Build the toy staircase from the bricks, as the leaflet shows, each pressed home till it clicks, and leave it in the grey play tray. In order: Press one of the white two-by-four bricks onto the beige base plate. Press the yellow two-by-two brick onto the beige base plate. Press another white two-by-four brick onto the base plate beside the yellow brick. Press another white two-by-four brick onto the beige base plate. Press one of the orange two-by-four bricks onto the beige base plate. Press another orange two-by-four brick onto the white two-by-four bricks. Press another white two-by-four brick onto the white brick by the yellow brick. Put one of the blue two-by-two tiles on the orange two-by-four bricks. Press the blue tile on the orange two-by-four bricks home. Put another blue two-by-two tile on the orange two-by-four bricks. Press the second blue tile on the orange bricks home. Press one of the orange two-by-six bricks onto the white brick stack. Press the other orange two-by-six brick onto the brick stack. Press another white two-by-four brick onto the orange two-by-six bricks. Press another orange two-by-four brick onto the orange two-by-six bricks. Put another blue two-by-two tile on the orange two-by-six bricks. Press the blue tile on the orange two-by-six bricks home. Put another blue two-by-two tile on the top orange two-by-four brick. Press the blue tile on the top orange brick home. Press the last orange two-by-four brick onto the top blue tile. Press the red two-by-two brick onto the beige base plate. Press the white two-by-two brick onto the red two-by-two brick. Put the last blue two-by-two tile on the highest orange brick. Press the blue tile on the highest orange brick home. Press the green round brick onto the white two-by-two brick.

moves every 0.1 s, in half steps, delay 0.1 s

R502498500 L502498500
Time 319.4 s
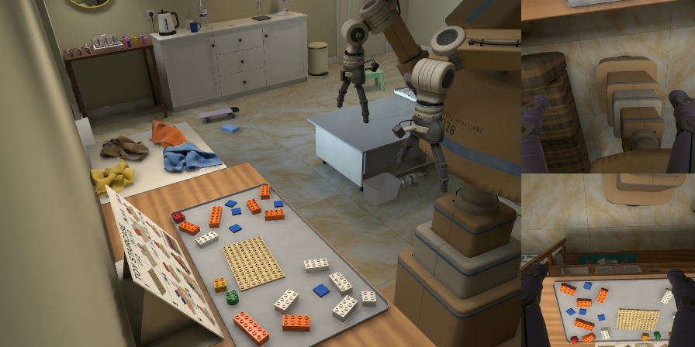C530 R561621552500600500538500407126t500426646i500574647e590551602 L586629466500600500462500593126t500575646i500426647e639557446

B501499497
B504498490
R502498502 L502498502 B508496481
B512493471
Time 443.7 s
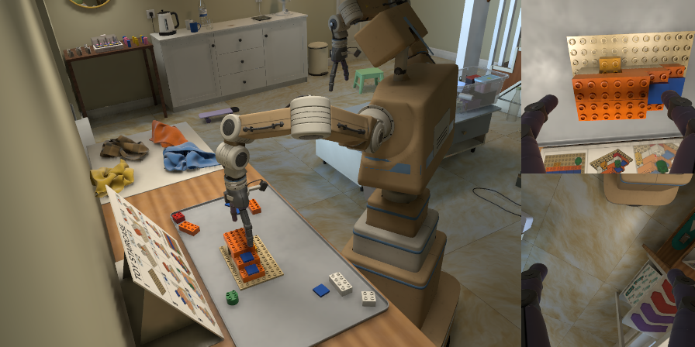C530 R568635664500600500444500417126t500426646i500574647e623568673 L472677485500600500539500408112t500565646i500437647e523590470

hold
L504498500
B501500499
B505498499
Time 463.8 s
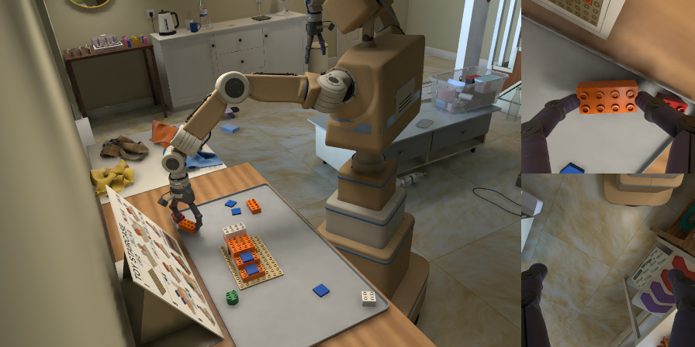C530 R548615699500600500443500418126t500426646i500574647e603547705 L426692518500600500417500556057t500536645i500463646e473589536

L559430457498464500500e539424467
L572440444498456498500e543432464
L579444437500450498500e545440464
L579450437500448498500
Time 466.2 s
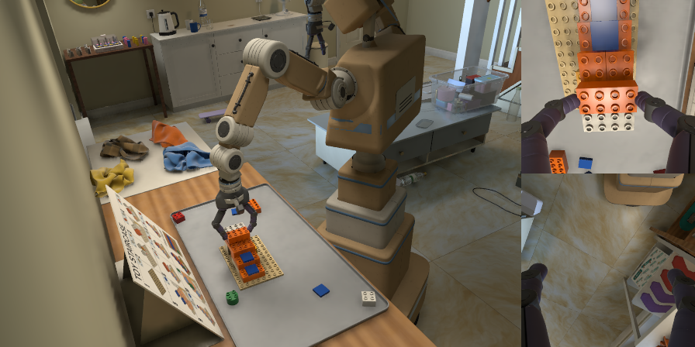C530 R548615699500600500443500418126t500426646i500574647e603547705 L469678483500600500408500461057t500536645i500463646e499565510

hold
L502498500
L502500500
hold
L502500502
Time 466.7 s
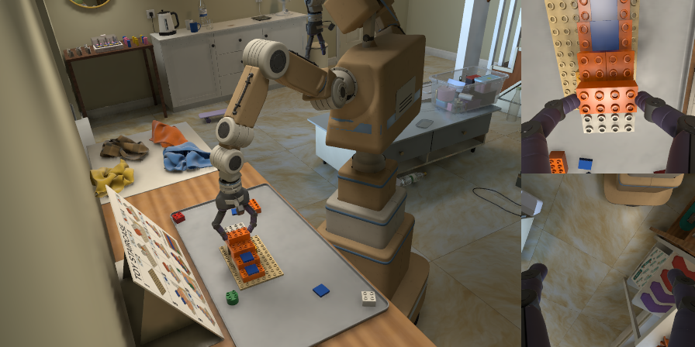C530 R548615699500600500443500418126t500426646i500574647e603547705 L469679482500600500408500461057t500536645i500463646e499565510

L504508502
L504514500
L504520500
L504524500
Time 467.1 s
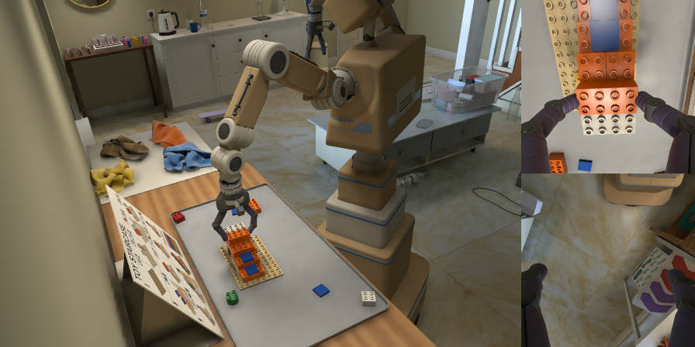C530 R548615699500600500443500418126t500426646i500574647e603547705 L469680483500600500408500461057t500536645i500463646e499566509

L504524500
L504518500
L504508500
L504498500
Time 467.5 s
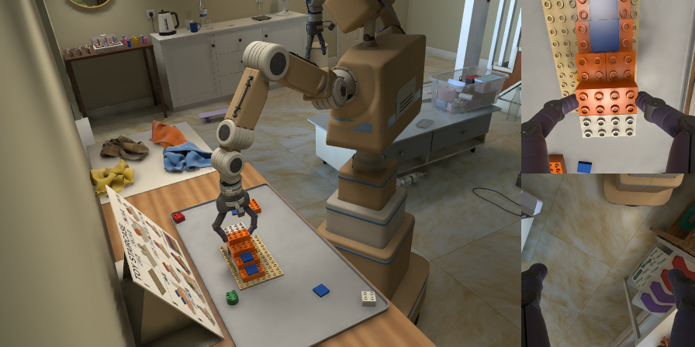C530 R548615699500600500443500418126t500426646i500574647e603547705 L469681483500600499408500461057t500536645i500463645e498567509

L504498500
hold
hold
Lt500475494i500538489
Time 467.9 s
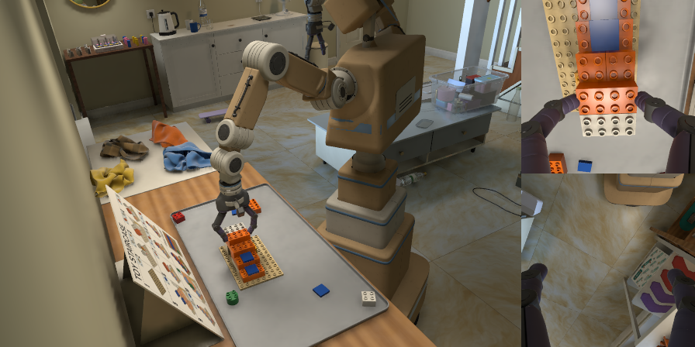C530 R548615699500600500443500418126t500426646i500574647e603547705 L469680483500600500408500461057t500536645i500463646e499566509

Lt500480498i500534493
Lt500500505i500509504
Lt500524504i500483505
Lt500534500i500466500
Lt500532496i500466497
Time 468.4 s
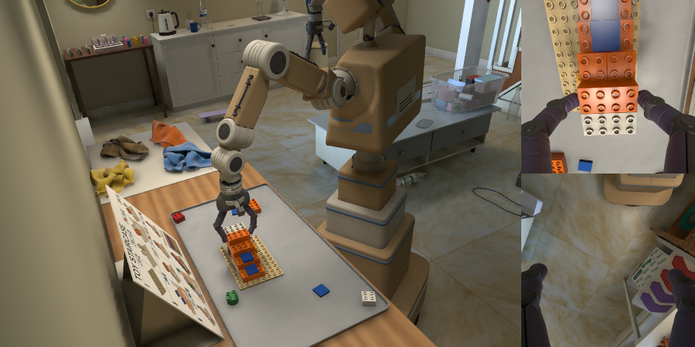C530 R548615699500600500443500418126t500426646i500574647e603547705 L469680483500600500408500461064t500542650i500461650e499566509

Lt500517496i500477495
Lt500507498i500490497
Lt500501500
Lt500501500
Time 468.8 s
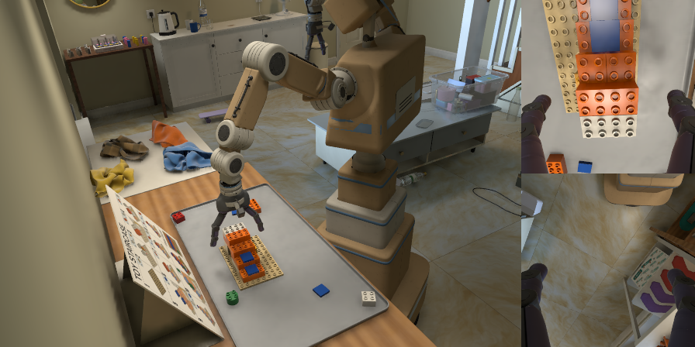C530 R548615699500600500443500418126t500426646i500574647e603547705 L469681483500600500408500461126t500574646i500427647e499566509

L502492500t500494500i500507500
L504478500t500488500i500512500e499488512
L512464495i500512500
L538462477500496500500t500491499i500511499
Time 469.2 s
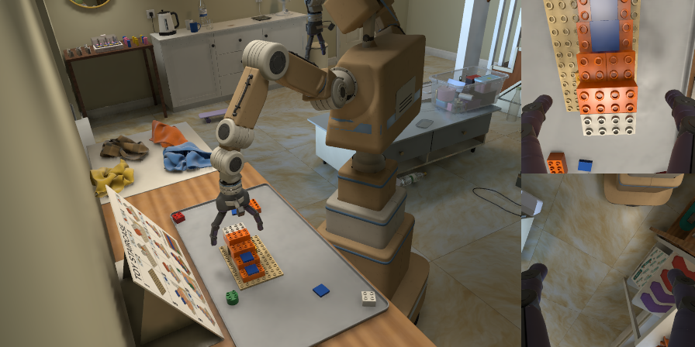C530 R548615699500600500443500418126t500426646i500574647e603547705 L469679482500600500408500461118t500568647i500433647e499565510

L567472456500492500500t500494500i500511500
L587494441500492500500t500495500i500512500
L595516436500490500500t500494500i500512500
L599528434500490500500t500493499i500512496
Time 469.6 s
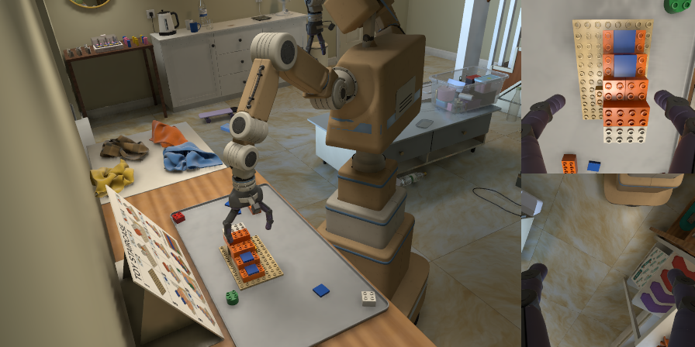C530 R548615699500600500443500418126t500426646i500574647e603547705 L481674474500600500410500457094t500558646i500447647e505561508

L601530431500490500500t500492499i500512491
L601530433500490500500t500492500i500514485
L597528436500490500500t500492498i500511487
L597530436498490500500t500492495i500504493
